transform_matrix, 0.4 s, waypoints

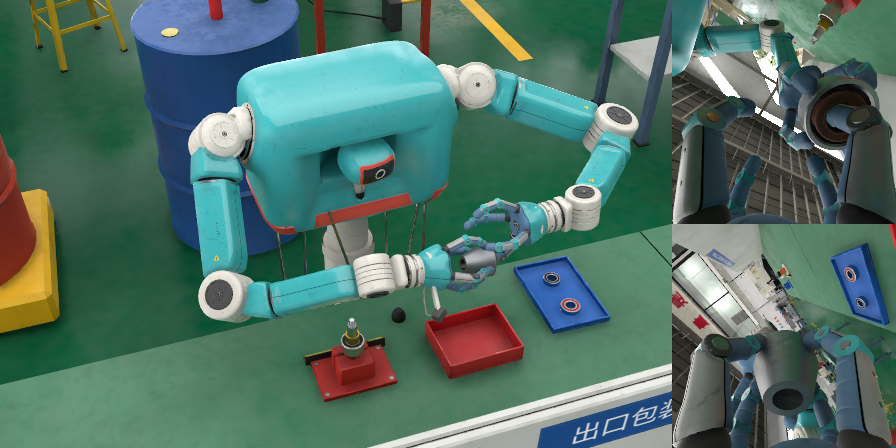R 415 124 235, 4 99 -14, -98 1 -20, 52, tips 0 -30 122, 33 0 122, 0 35 123, -32 0 123. L 393 131 281, -1 -100 -3, 21 3 -98, 76, tips 0 46 123, 44 0 123, 0 -44 123, -44 0 123. Base. Camera 1435 -474 1304, -73 23 -64, 32 95 -4
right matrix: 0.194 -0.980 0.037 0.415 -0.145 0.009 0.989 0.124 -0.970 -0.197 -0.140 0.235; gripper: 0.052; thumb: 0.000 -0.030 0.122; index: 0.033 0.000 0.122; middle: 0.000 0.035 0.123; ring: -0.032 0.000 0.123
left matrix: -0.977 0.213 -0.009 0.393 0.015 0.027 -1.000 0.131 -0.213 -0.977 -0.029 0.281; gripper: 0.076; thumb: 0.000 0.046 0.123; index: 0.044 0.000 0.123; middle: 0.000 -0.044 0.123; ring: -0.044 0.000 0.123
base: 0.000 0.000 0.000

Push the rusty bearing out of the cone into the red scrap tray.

right matrix: 0.194 -0.980 0.043 0.418 -0.146 0.015 0.989 0.123 -0.970 -0.198 -0.141 0.236; gripper: 0.037; thumb: 0.000 0.002 0.105; index: -0.012 0.002 0.092; middle: 0.000 -0.013 0.093; ring: 0.013 0.002 0.093
left matrix: -0.978 0.206 -0.010 0.392 0.016 0.026 -1.000 0.133 -0.206 -0.978 -0.029 0.281; gripper: 0.073; thumb: 0.000 0.043 0.123; index: 0.045 0.000 0.123
